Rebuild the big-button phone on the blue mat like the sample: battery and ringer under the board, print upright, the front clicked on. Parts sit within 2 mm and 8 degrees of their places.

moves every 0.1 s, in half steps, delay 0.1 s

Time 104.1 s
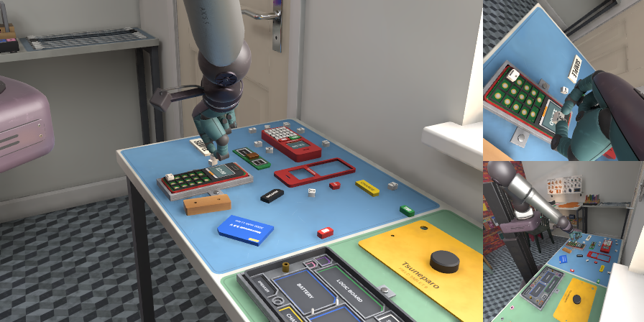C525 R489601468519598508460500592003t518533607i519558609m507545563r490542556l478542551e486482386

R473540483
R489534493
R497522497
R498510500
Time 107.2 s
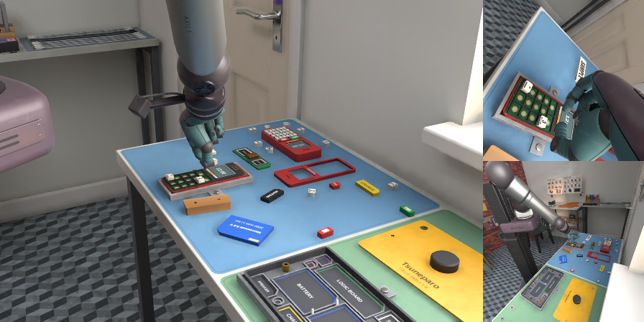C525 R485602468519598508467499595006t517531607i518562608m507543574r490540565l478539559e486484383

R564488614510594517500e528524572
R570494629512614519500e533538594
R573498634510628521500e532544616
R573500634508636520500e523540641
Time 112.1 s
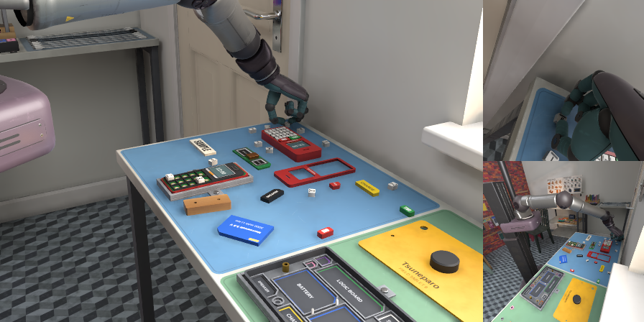C525 R528614542500600500596500528001t518534607i519557608m507543565r490541557l479540552e484521455

R494438490
R486430480
R476438462m500501499r500501499l500501499e518442457
R464456442
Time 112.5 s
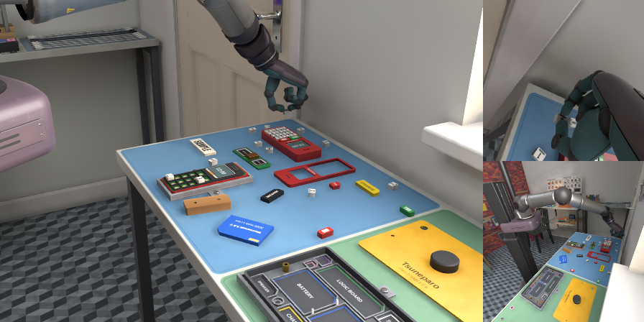C525 R526604541500600500596500528002t518534607i519557608m507544563r490542557l478541552e485515452

R453474427
R447488420
R444494415
R445498411
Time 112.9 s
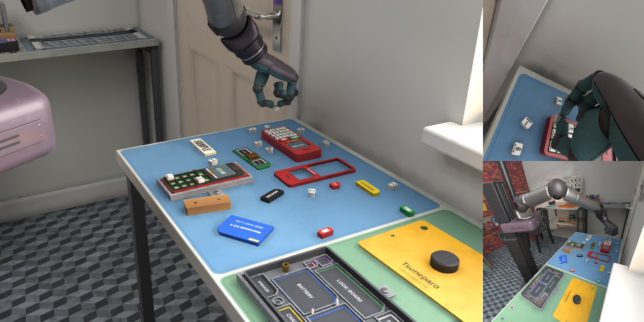C525 R519600530500600500596500528002t518534607i519557608m507545562r490542556l478542551e488505444

R443500411500512500500e509460455
R443500411500534500500e502470474
R442500413500564502500e496486499
R444498413498590501500e489494520
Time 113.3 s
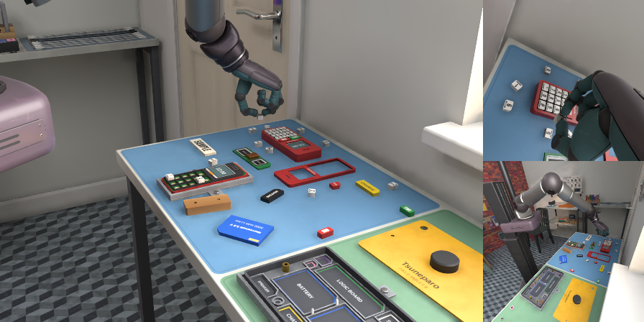C525 R510600516500600501598500518002t518534607i519557608m507545562r490542556l478542551e489498436

R442498415498610501500e488506532
R442498415498622500500e490516535
R442500413498632500500
R442498413498638500500
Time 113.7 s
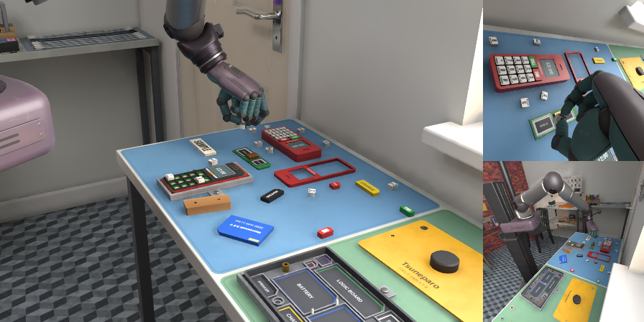C525 R501600503500600501592500461002t518534607i519557608m507545562r490542556l478542551e488497439

R442498413498644501500
R440498414498646501500
R440498414498646501500
R440500414499646504500
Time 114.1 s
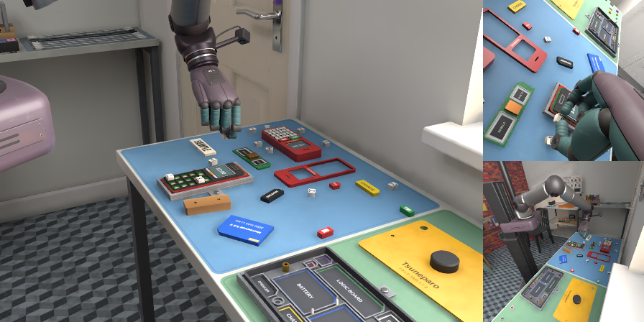C525 R492600489501600501537501407002t518534607i519557608m507545562r490542556l478542551e489501440

R442500413499644504500e536518418
R442498413499642504500e536510398
R442498413500634502500e533506385
R442498415500628502500
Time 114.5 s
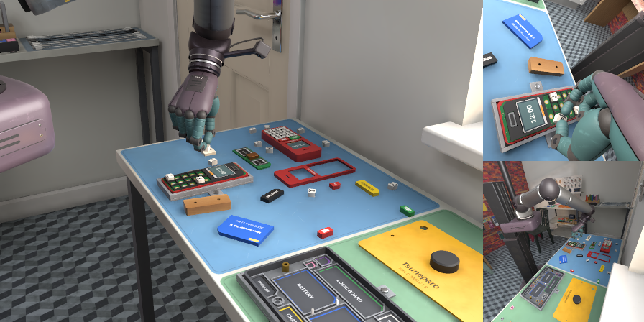C525 R483600475501600501461501408002t518534607i519557608m507545562r490542556l478542551e493503429

R444502421500612502500
R452510431499592504500
R464524451500566502500
R477538468501540502500
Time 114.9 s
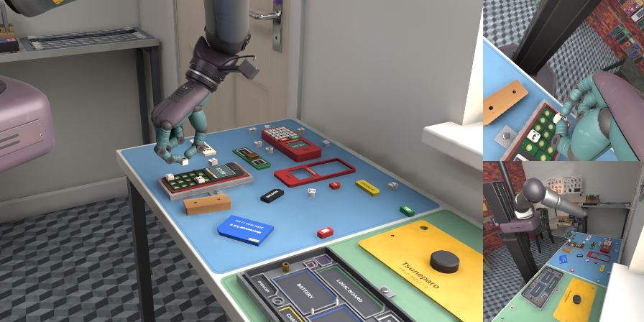C525 R474601463501600500416500446002t518534607i519557608m507545562r490542556l478542551e496502409

R487540485
R494534492
R497522497
R499510498500502500500
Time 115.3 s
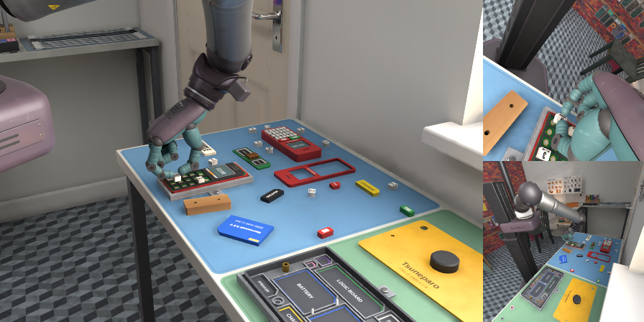C525 R472607460500600500410500457002t518534607i519557608m507545562r490542556l478542551e497504404

hold
R500500500
hold
hold
R498502500
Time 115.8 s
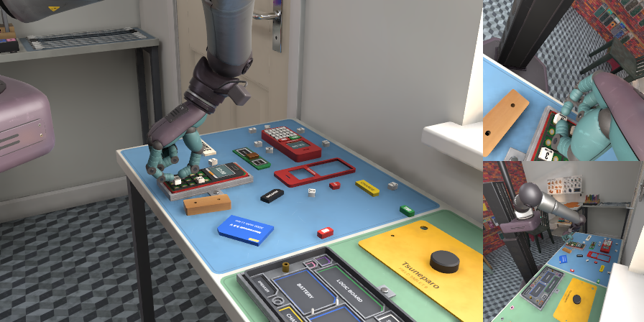C525 R472608460500600500409500458002t518534607i519557608m507545562r490542556l478542551e497505404

R498504500500502500500
R498508500500504500500
R500510500
R500508500
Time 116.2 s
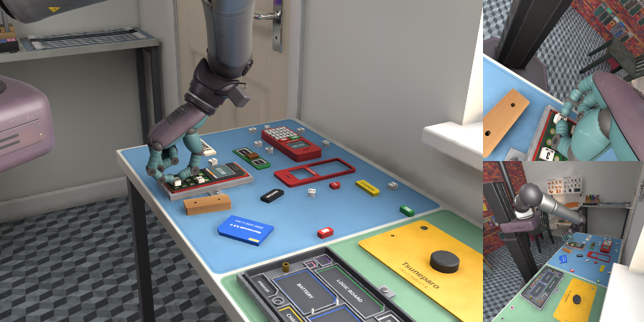C525 R472609460500600500409500459002t518534607i519557608m507545562r490542556l478542551e498506404

R498508500
R498504500
hold
hold
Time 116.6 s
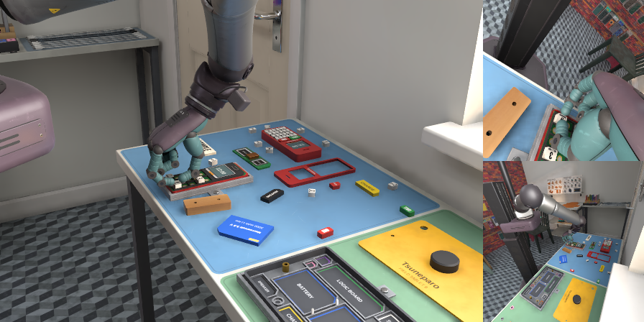C525 R472610460500600500409500459002t518534607i519557608m507545562r490542556l478542551e498507404

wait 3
Rt501505498i501495496r500501500
hold
hold
Rt500503499i500497499
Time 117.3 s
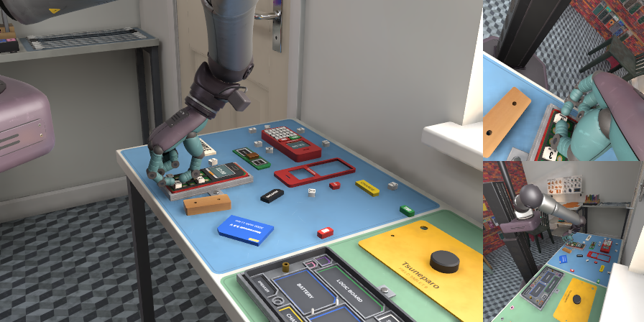C525 R472610460500600500409500459002t518533607i519556607m507545562r490543556l478542551e498507404

Rt500501499i500499500
Rt500499500i500502501
Rt500498499i500503500
hold
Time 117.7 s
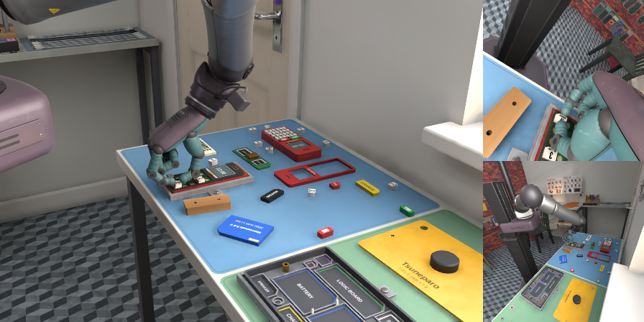C525 R472610460500600500409500459003t518533607i519556607m507545562r490543556l478542551e498507404

Rt500501500i500503501m500499505r500498503l500498504
Ri499502501m500498507r500499503l500499503
R498492500m500499508r500498506l501499506
R498484500m499500506r500499504l501499504
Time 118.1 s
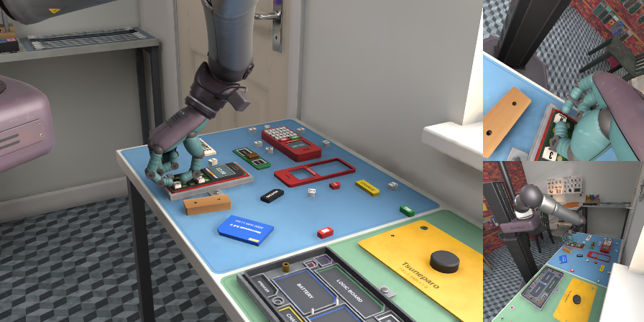C525 R472610460500600500409500459004t518533607i518560608m507544567r490542558l478540554e498507404

R499466498m499500504l501499504
R502452499500496500500t500498500i500502500m500500502r500500502l500500502
R515446499500482500500m500500502r500500502l500500502
R529454501500464500500r500500502
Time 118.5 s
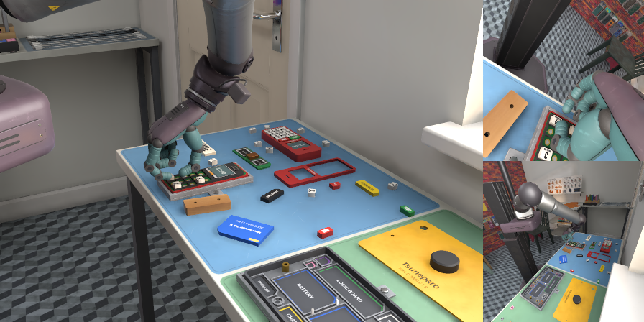C525 R472606460500600500409500459004t518533607i518561608m506543573r490541563l479539559e497504403

R551470502500440500500r500500502
R572484500500418500500
R584494501500402500500
R590498501500392498500e496502552
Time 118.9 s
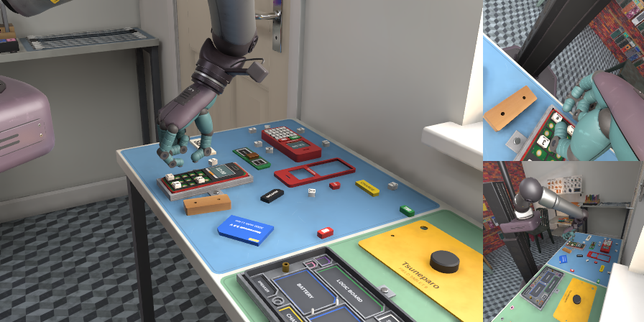C525 R479600460500600501423500436006t518531607i518562608m506543574r490541565l479539560e496501407

R593498499499388498500
R593498497499388498500
R593498497499388498500
R593498497499388498500
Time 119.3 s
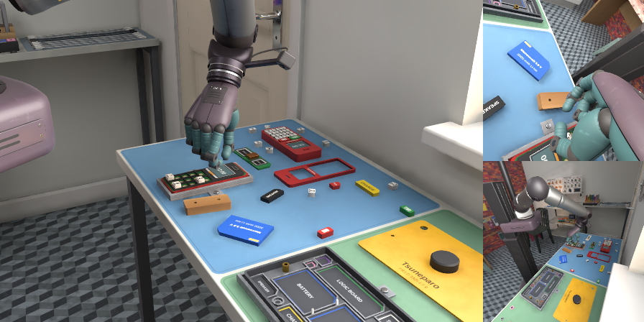C525 R494600460500600501473501404007t518531607i518562608m506543574r490541566l479539560e496500414

R593498497499386498500
R591500497500386498500e493472476
R591498497500386498500e495472462
R589500496500386498500
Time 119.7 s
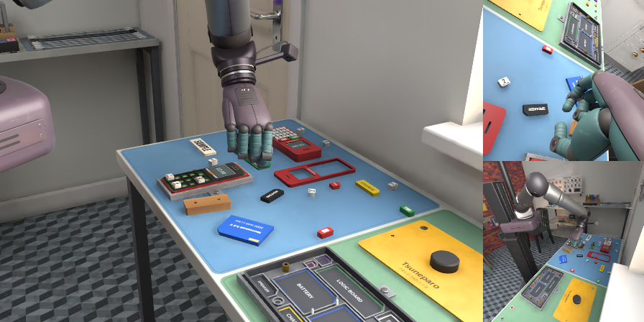C525 R509600460500600500534500406007t518531607i518562608m506543574r490541566l479539560e494496414

R587498496500388498500
R583500495500392498500
R573504495500404498500
R559510495500420498500e496496446
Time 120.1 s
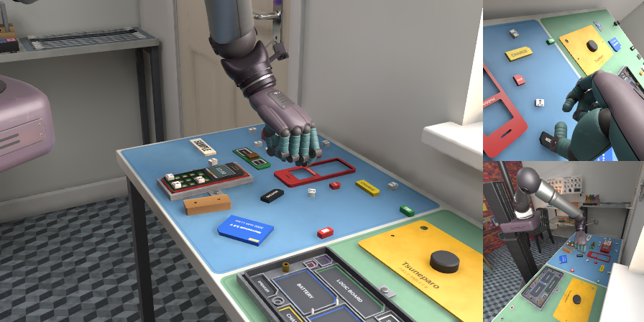C525 R524600459500600500582500443007t518531607i518562608m506543574r490541566l479539560e493491406

R538524497500446500500
R521534499500468500500
R508534500
R500526500
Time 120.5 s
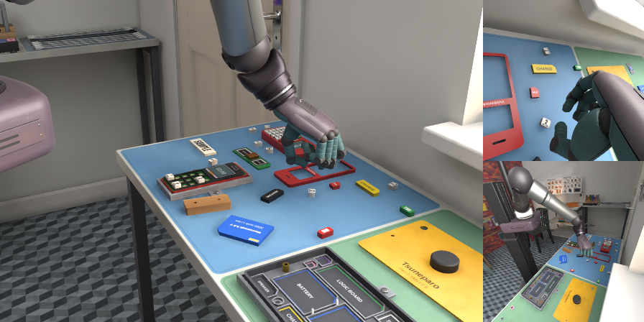C525 R532603458500600499597500476007t518531607i518562608m506543574r490541566l479539560e493491399

R498512500502500499500
hold
hold
hold
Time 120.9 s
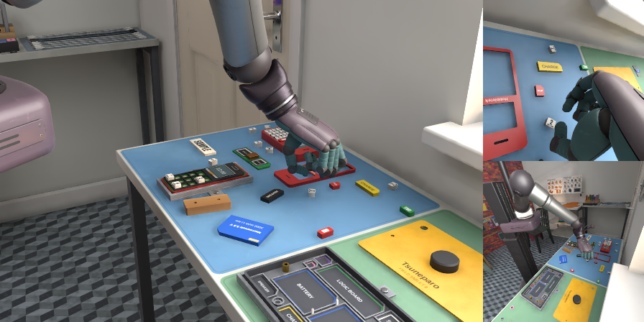C525 R532607458500600500597500478007t518531607i518562608m506543574r490541566l479539560e494493399

R497510497
R497520497
R498530500
R498532500
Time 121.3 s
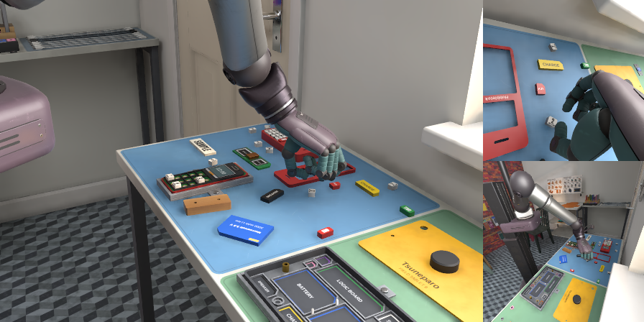C525 R532609458500600500597500477007t518531607i518562608m506543574r490541566l479539560e494494399

R498528500
R498522500
R498516500
hold
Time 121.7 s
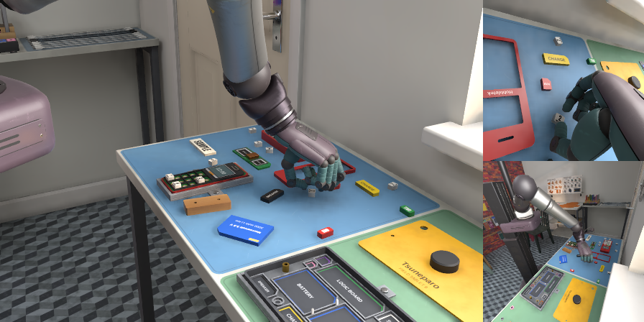C525 R532613458500600500597500477007t518531607i518562608m506543574r490541566l479539560e495498401

R498504500
hold
hold
Rt499505500i500495500
hold
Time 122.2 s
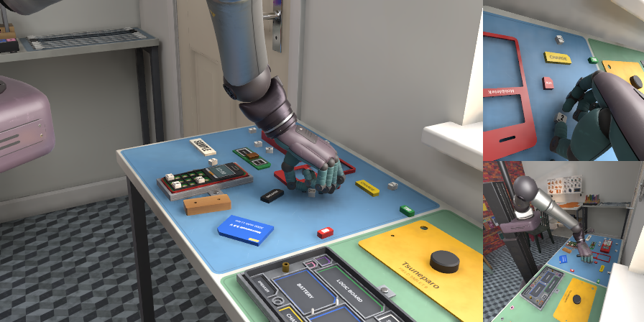C525 R532614458500600500597500477006t518531607i518562608m506543574r490541566l479539560e496499401

Ri501494500
Ri501494499
Rt500498499i500498499
Rt501502497i500497497m500500498r500500498l500500498
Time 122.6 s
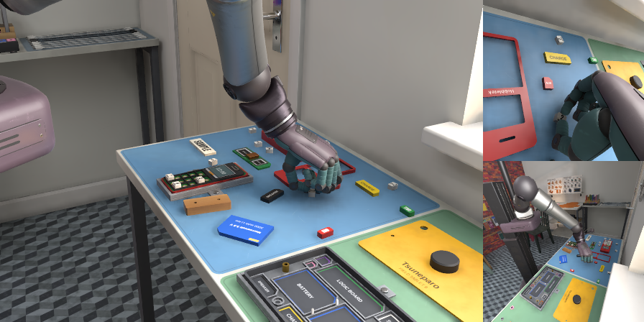C525 R532614458500600500597500477001t517534608i519557609m506543574r490541566l479539560e496499401

Rt501504497i500497497m500500497r500500497l501500497
Ri501497498m500500497r500500497
Rt501505498i501495499m500500497r500500497l501501497
Ri501495498m500500497r500500497
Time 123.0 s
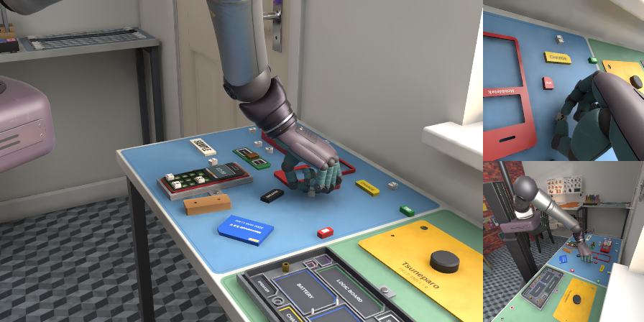C525 R532614458500600500597500477001t517534606i519557608m506543571r490540563l479539557e496499401

Rm500500497r500500497l500500498
Rm500500497r500500497l500500498
hold
Rm500500497r500501498l500501498
hold
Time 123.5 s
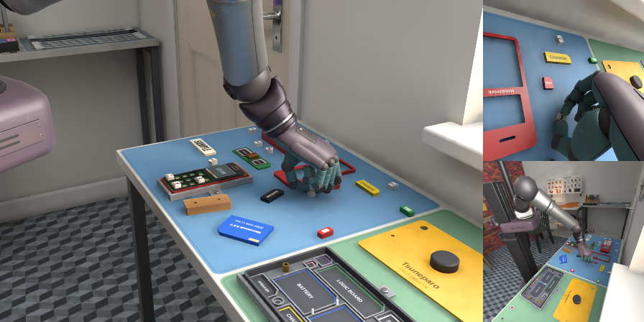C525 R532614458500600500597500477001t518534607i519556608m506543567r490540559l479540554e496499401

R498494500
R498486500m500501498r499501499l500501498
R496466499e493478488
R494446501e487464485
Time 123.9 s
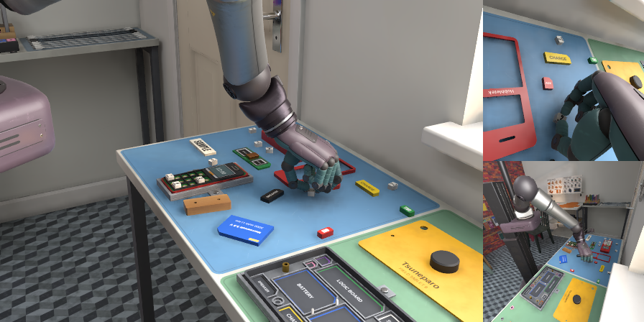C525 R532614458500600500597500477001t518534607i519556608m506544564r490542557l478541552e495498401

R477432503500492500500m500501499r500501499e480448479
R455430508500482500500e475442482
R420446516500468500500e475444484
R388464521500456500500e478452491
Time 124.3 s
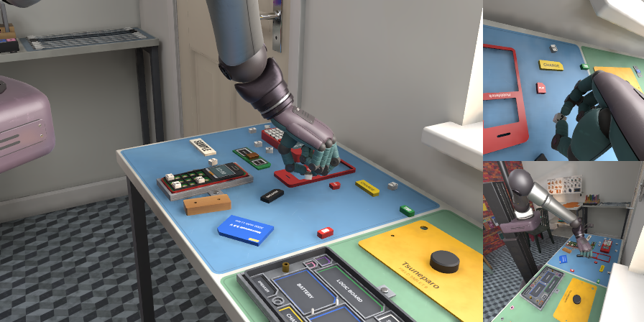C525 R529605459500600500598500481002t518534607i519556608m506545563r490543556l478542551e493491398

R364482528500446500500e484468496
R350492529500440500500e489478502
R342498527500438500500e496490507
R342500525500440500500e501498515
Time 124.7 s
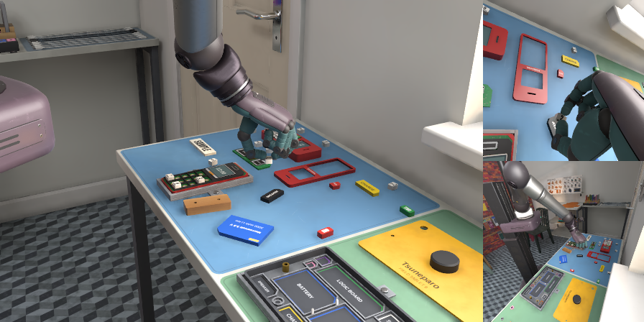C525 R510600463500600500600500507002t518534607i519556608m506545563r490543556l478542551e490485397

R358508520500448500500e508510520
R382516513500456500500e511522523
R420532508500470502500e518538521
R452542503
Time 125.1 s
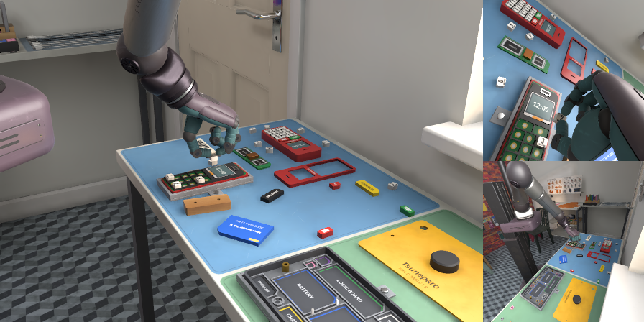C525 R487601467501600500593499537002t518534607i519556608m506545563r490543556l478542551e490486400

R479538501
R492528500
R496516499
hold
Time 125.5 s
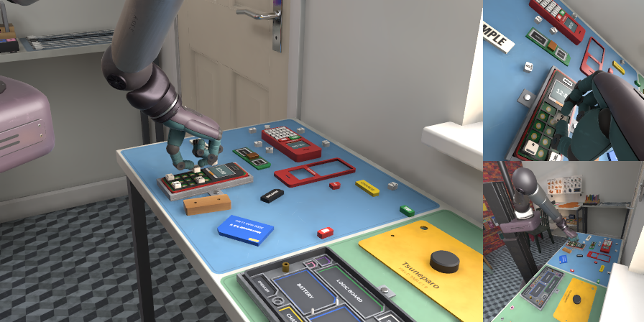C525 R481607468500600500590500544002t518534607i519556608m506545563r490543556l478542551e493492403

hold
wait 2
R500500498500498500500
R500504498
R500506498500496500500
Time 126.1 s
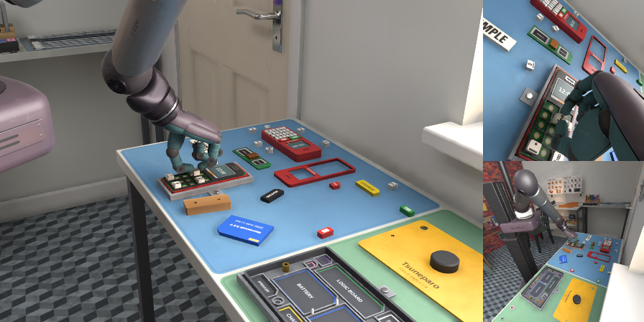C525 R481608468500600500590500544002t518534607i519556608m506545563r490543556l478542551e494493403

R498510500
R498508500
R498508500
hold
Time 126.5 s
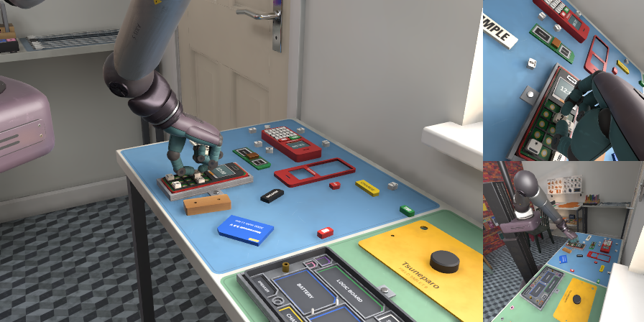C525 R481610468500600500589501545002t518534607i519556608m506545563r490543556l478542551e494494403

hold
hold
hold
Rt500503499i500498499
Rt501500500i500499500
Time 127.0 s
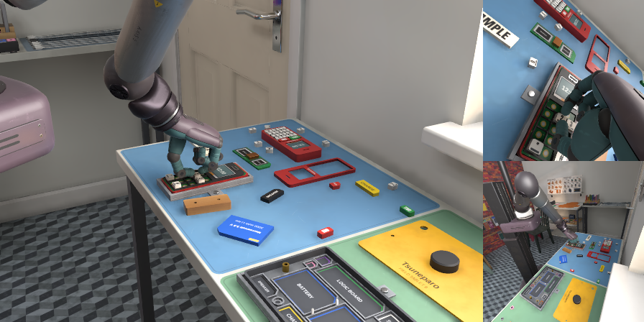C525 R482610468500600500589501545002t518534607i519556608m506545563r490543556l478542551e494495404

Rt500498500i500502500
Rt500497500i500503500
Rt500499500i500504500m500499502r500499501l500499501
Rt500501500m500499505r500497503
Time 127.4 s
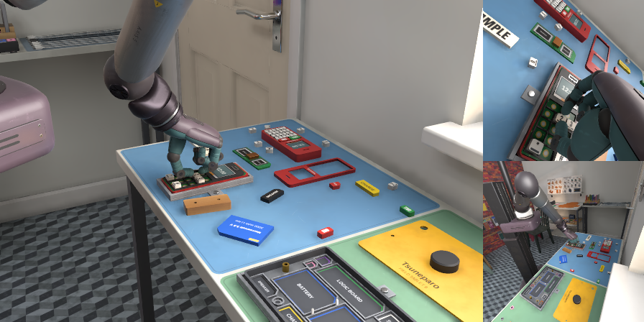C525 R482610468500600500589501545005t518532607i519558608m506545563r490543556l478542551e494495404

R498496500m500500506r500498506l500499504
R498490500m500500506
R499476498m500500506r500500503l501499506
R500458498m500499505r500500502l501499504e485462486
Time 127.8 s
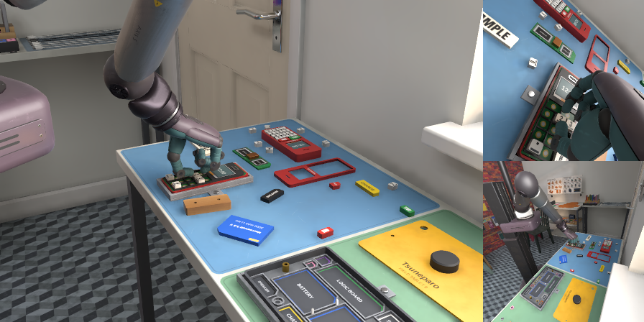C525 R482610468500600500589501545005t518533607i519561608m506544569r490540561l478540554e494495404

R512448493t499493500i498508499r500500502l500500502e478446472
R531448483r500500502l500500502
R562460463500498500500r500500502
R596476442500496500500r500500502
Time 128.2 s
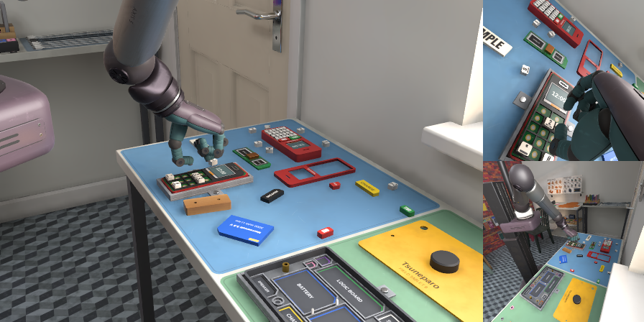C525 R483603467500600500589500545012t517528607i517567608m506543574r490540564l478540558e491487400

R621488421e461460403
R635496406502494499500
R635498398
R632498391500494498500e461480421
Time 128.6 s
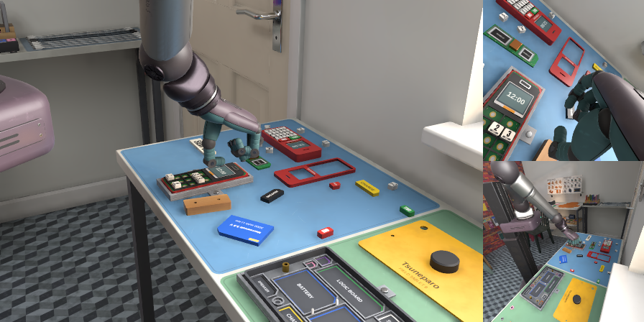C525 R500600457500600500588500547015t517526607i517569607m506543574r490540566l478539559e485480387

R626498390500494500500e466486435
R620498390500494500500
R606500397
R587506409500496500500
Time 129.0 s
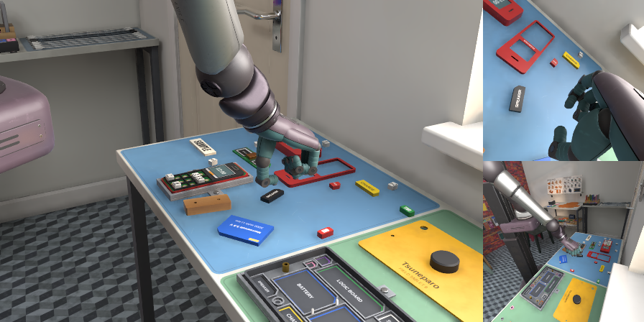C525 R521600439500600500586500550015t517526607i517569607m506543574r490540566l478539559e479477375

R563516433
R538530460
R519534482
R506530493
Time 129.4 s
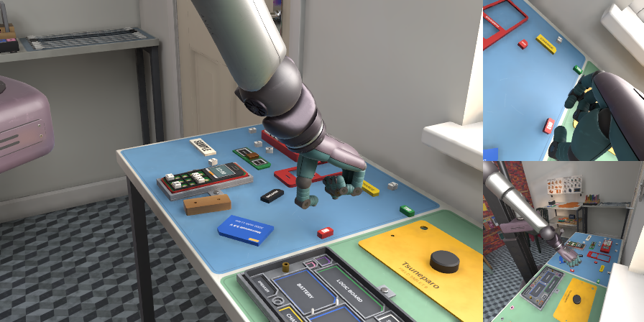C525 R533602427499600500586500552015t517526607i517569607m506543574r490540566l478539559e478479370

R500518498
R498508500
hold
R498500500
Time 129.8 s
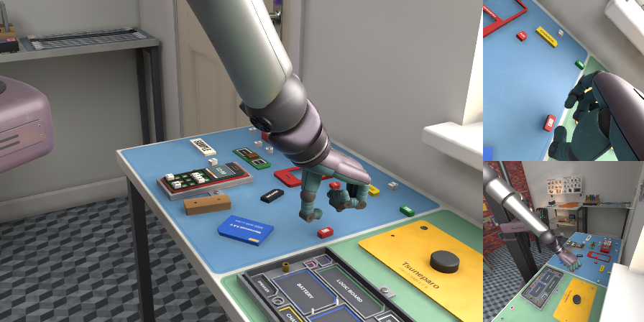C525 R534607426499600500586500552015t517526607i517569607m506543574r490540566l478539559e480483369

hold
hold
R498510500
R498520501
R498530501
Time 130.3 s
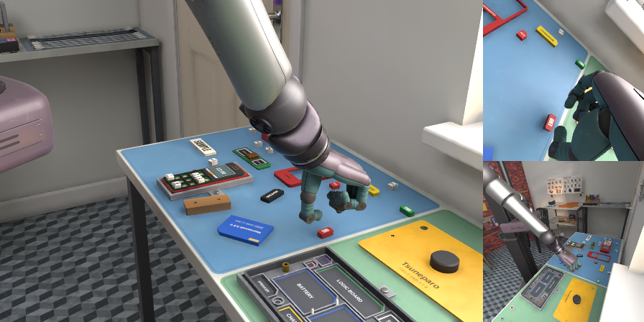C525 R534607426500600500586500552015t517526607i517569607m506543574r490540566l478539559e480483369

R498532501
R498528500
R498522500
R498514500
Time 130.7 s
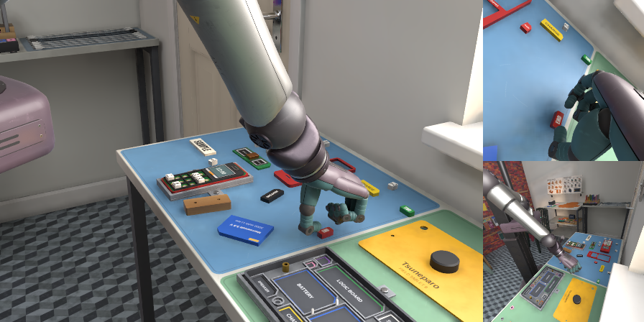C525 R534613426499600500586500552015t517526607i517569607m506543574r490540566l478539559e482488367

R498508500
R498504500
hold
hold
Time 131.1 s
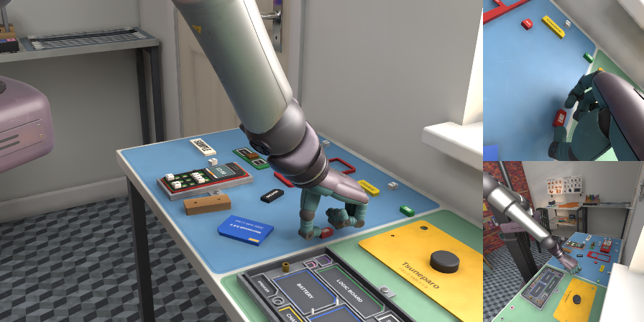C525 R534614426500600500586500552015t517526607i517569607m506543574r490540566l478539559e483491366

Rt501505500i501495500
hold
Ri500495500
Ri500495500
Rt499499499i500499499
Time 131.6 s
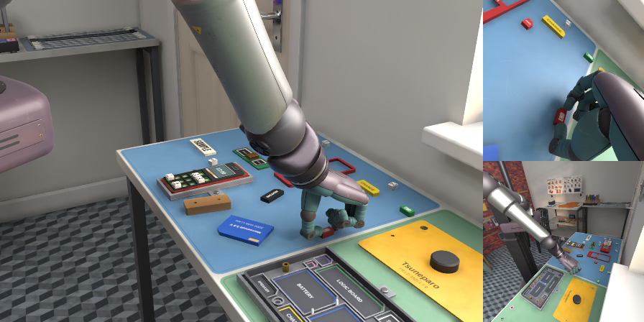C525 R534614426500600500586500552009t518530607i518565608m506543574r490540566l478539559e483491366

Rt500501498i501497498m500500498r500500498l501500498
Rt500503498i501497498m500500497r500500497
Rt501505498i501496499m500500497r500500497l501500497
Rm500500497r500500497
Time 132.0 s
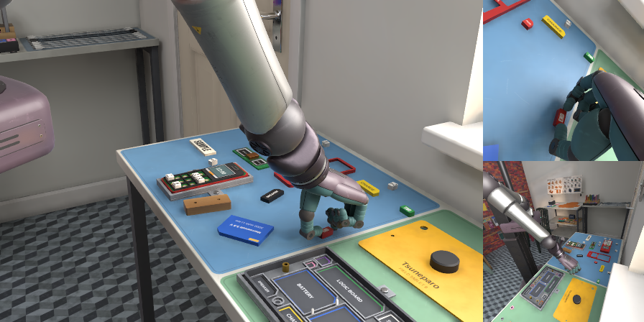C525 R534614426500600500586500552009t518529606i518564607m506543572r490540564l479539558e483491366

Ri500495498m500500497r500500497l500500498
Rm500500497r500500497l500500498
Rm500500497r500500497l500501498
hold
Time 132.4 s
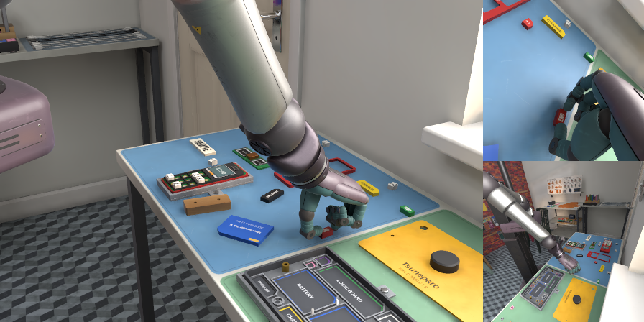C525 R534614426500600500586500552009t518530606i518564608m506543568r490540560l479540555e483491366

R498496501t500504498m500500497r500501498l500501498
R498490501
R498476501
R496454501m500501498r500501498l500501498e482460506
